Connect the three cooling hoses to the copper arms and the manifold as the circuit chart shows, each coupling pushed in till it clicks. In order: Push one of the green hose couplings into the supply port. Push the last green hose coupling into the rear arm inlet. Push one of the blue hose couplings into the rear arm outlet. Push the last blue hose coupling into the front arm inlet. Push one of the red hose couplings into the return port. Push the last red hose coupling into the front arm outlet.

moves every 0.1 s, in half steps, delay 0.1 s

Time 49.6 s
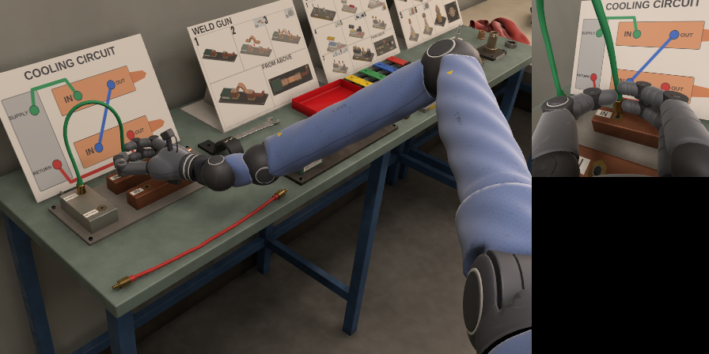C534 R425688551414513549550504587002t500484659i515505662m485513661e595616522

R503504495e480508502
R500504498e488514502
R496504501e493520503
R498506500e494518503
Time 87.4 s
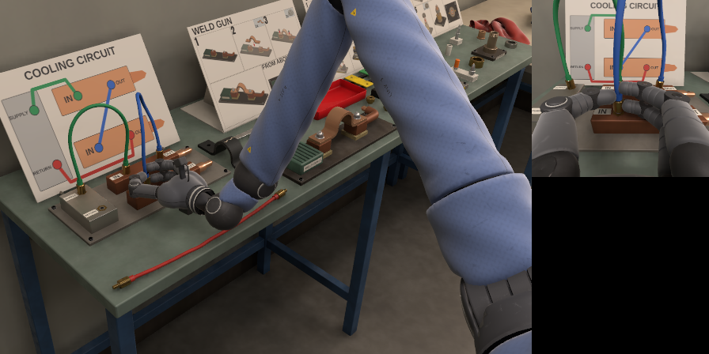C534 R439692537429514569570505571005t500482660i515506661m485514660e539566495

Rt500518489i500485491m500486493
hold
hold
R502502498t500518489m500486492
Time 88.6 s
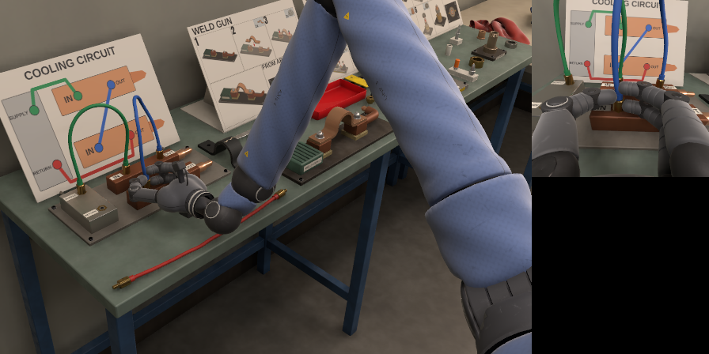C534 R439694537430514570571501571004t500483659i515506661m485514660e536567495

R502504498
R501498496
R501496496t500512492i500493494m500492495
Rt500500498i500507498m500502498
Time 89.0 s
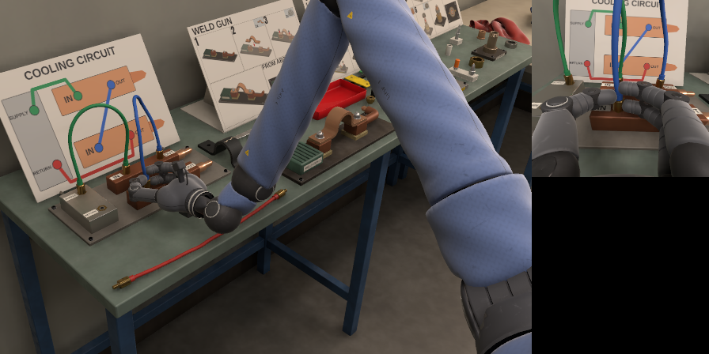C534 R439694537430514570571501571004t500483659i515506661m485514660e537567495

Rt500492499i500517499m500509500
R501498496t500491500i500517500m500510501
Rt500491500i500513500m500510501
Rt500497500i500505500m500504500
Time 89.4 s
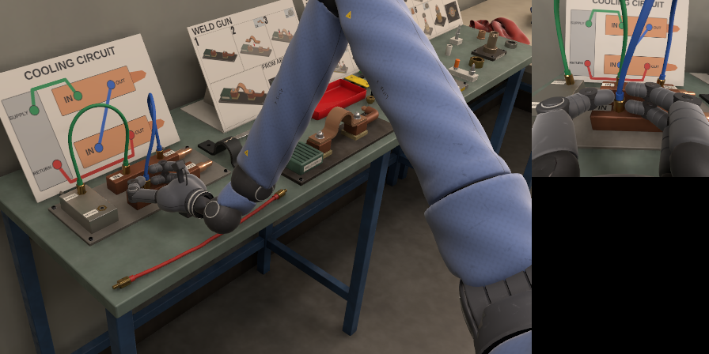C534 R439694537430514570570501571020t500477658i515520660m485520660e537567495

Rm500501500
hold
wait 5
R503496495
hold
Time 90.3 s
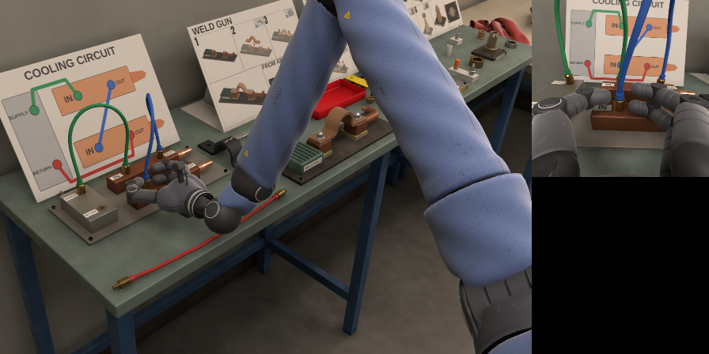C534 R439694537430514570570501571028t500474658i515525660m485524660e536567495

hold
hold
R517486483497500496500
R534476465495498495500
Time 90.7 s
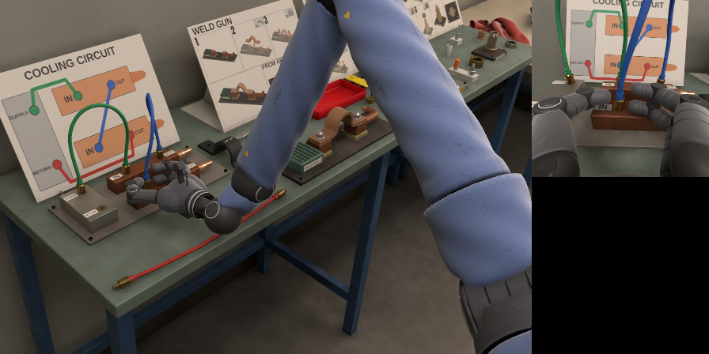C534 R439694536430515570571501571028t500474658i515525660m485524660e536567495

R542468455489498494500e563458498
R540466452484498491500e569446487
R536468453478500492500e556438475
R520476455469504498500e554452482
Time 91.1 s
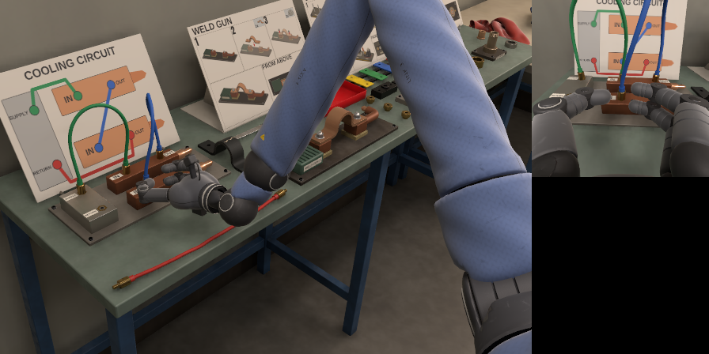C534 R448689526429525566569504572028t500474658i515525660m485524660e548556492

R507484460462508501500e561476499
R503490463458512502500
R500488459454514503500
R497486450445518502500e555498510
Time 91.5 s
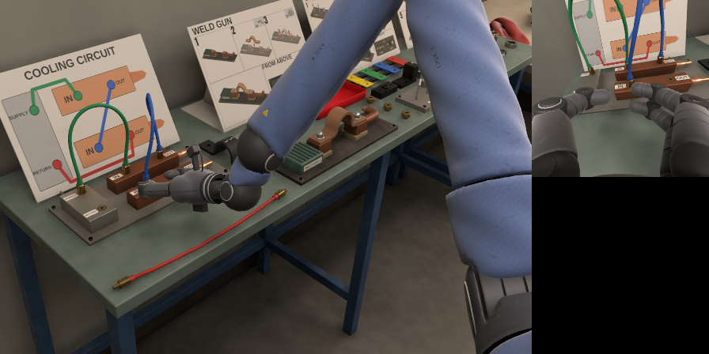C534 R449686518432542561573525564027t500474658i515525660m485524660e560548490

R495486442439522501500e556508516
R494488438435530500500e550524527
R492490434431536499500e530518519
R489490433428542495500
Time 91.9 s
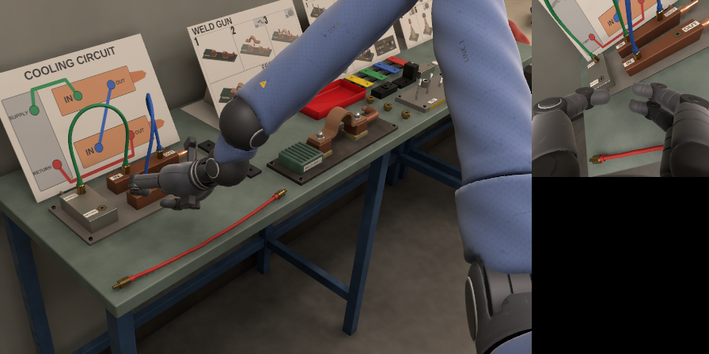C534 R449685507440562550580547537027t500474658i515525660m485524660e571549492

R489486431431546491500
R489486429435548488500
R489490429436552486500
R489492431439554481500
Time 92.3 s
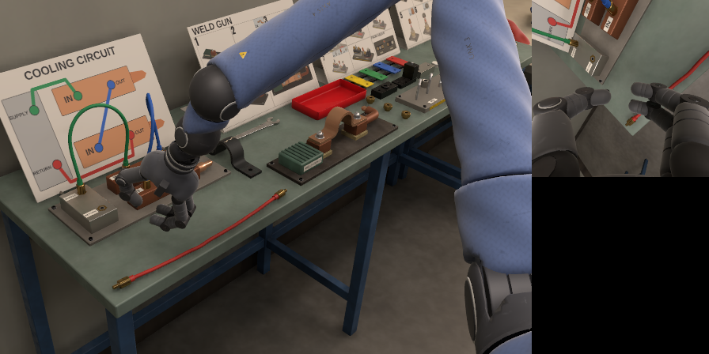C534 R447684490459587526585547475027t500474658i515525660m485524660e570547491

R487494433443556476500
R487502433448556473500
R488514435456552472500
R491542451470538479500
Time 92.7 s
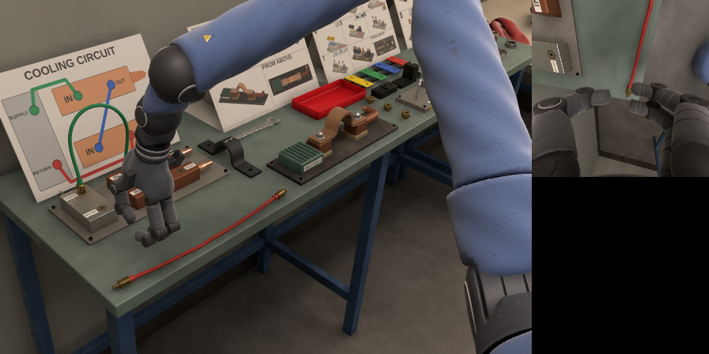C534 R445684475481598501569514429027t500474658i515525660m485524660e561550491

R494568471481522487500
R497570486491508494500
R499554494
R499528496
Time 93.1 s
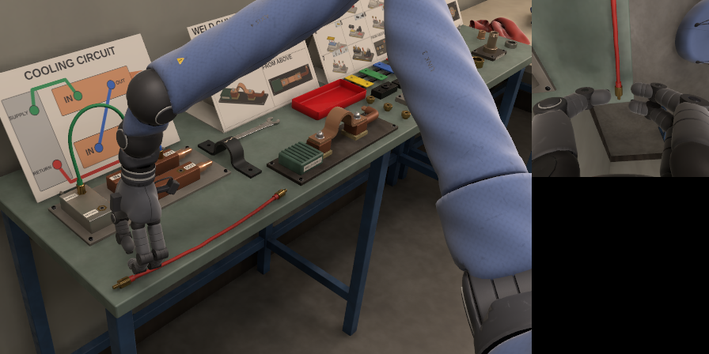C534 R444698470490599491558499419027t500474658i515525660m485524660e549557493

hold
hold
R500514498496500499500
R496534499493500495500
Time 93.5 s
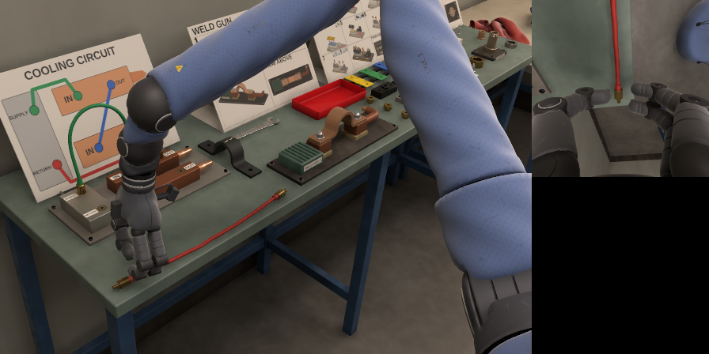C534 R444700470490599491558499419027t500474658i515525660m485524660e548559494

R493538497495500495500
R495530495498500498500
R499524494
R503522493
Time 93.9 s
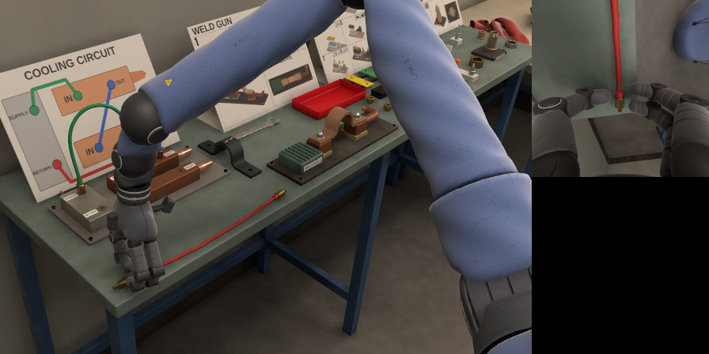C534 R442709469493599487558494419027t500474658i515525660m485524660e543563495

R501512496500500500500
hold
hold
Rt500504501i500497501m500496500
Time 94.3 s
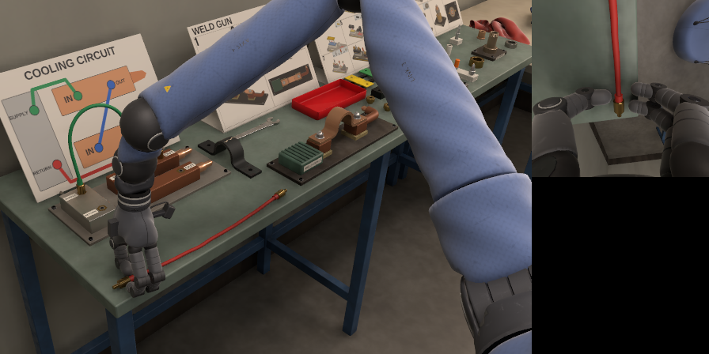C534 R442711469493599488558494419027t500475658i515524659m485524660e541565495

Ri500496501m500495500
Rt500504501i500496501m500495500
Rt500503501i500496501m500495500
Ri500495500m500495500
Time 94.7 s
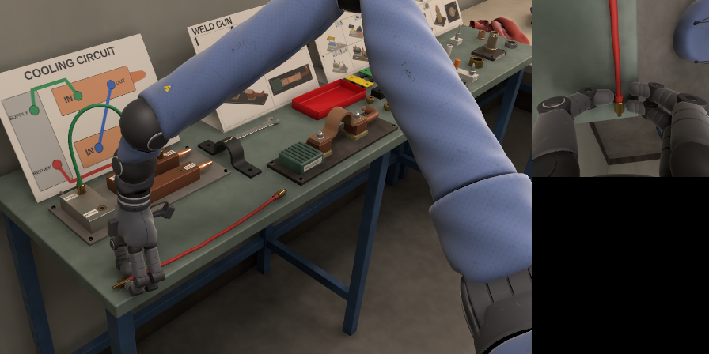C534 R442711469493599488558494419019t500479658i515521660m485520660e541565495

Rt500502500m500495500
Rt500503500i500495500m500495500
Rt500499500i500496501m500501500
Ri500496501
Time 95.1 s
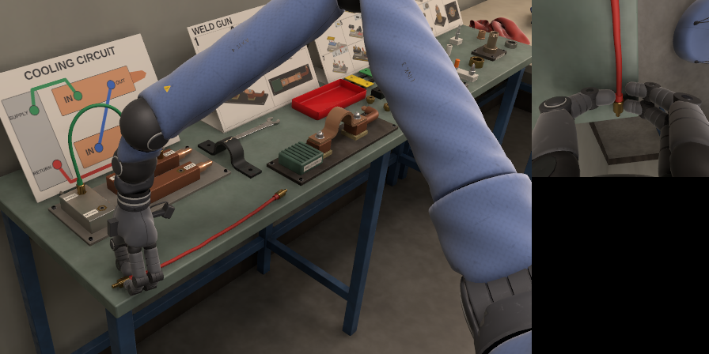C534 R442711469493599488558494419011t500481658i515515659m485515661e541565495

Rt500498500i500496500
Ri500496501
Ri500496501
Ri500496501
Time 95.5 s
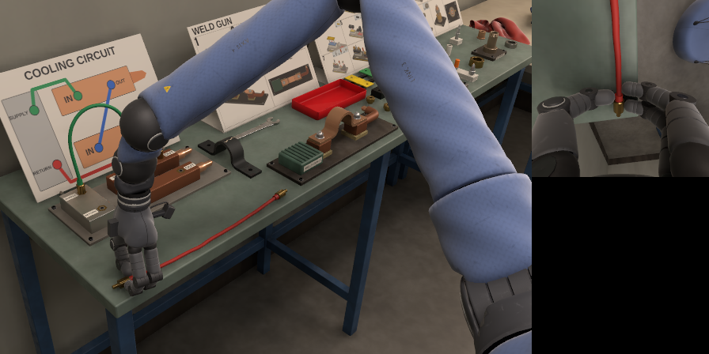C534 R442711469493599487558494419011t500480658i515511659m485517660e541565495

Ri500496501
Ri500496501
Ri500496501
Ri500496501
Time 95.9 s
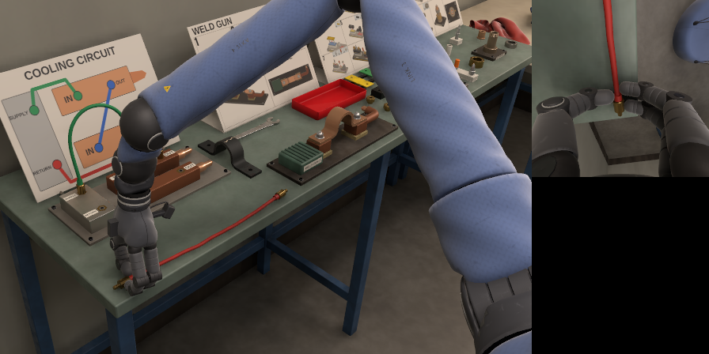C534 R442711469493599487558494419010t500479658i515507660m485517660e541565495

Rt500505499i500499500m500497499
Rt500511495i500494496m500492496
Rt500517491i500490493m500487493
Rt500517491i500487493m500486493
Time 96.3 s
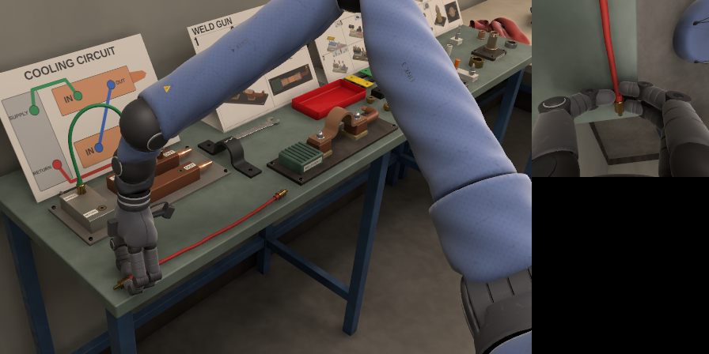C534 R442711469493599488558494419006t500482658i515506659m485515659e541565495

hold
hold
Rt500516491i500487493
Rm500487494
R502498498
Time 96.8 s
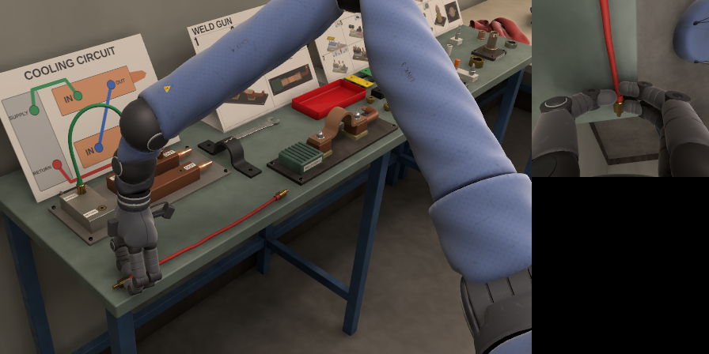C534 R442711469493599488558494419004t500483658i515506659m485515659e541565495

R502492498
R502484498
R502470498t500515492
R502456498503500504500t500511494i500489494m500490495
